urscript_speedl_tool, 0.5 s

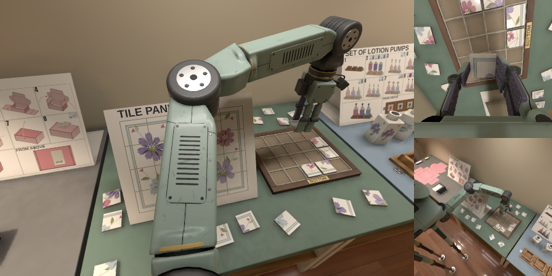R 295 369 480, -1 100 0, 4 0 -100, 47. Base. Camera 513, 0 68 74, 100 0 0

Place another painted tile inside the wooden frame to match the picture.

speedl(in_tool([0.177, 0.079, 0.055, 0.00, 0.00, 1.38]), a=5)
rq_move(162)
set_base([0.000, 0.000, 0.000])
